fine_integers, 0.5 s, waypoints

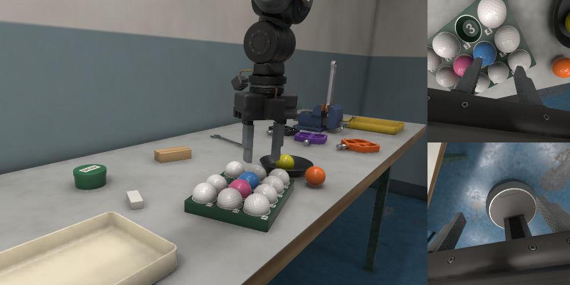R 455 39 229, 0 0 -100, 0 -100 0, 110. L 592 357 81, 0 0 -100, 26 -97 0, 50. Camera -5 511 258, 96 -9 -25, -9 -100 3
45518,3907,22907,31395,-2,-3,11000,59240,35740,8050,31153,4040,33,5007

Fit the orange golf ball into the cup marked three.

45550,3835,22909,31412,1,-7,11000,63259,22804,8631,31169,3907,5,7007
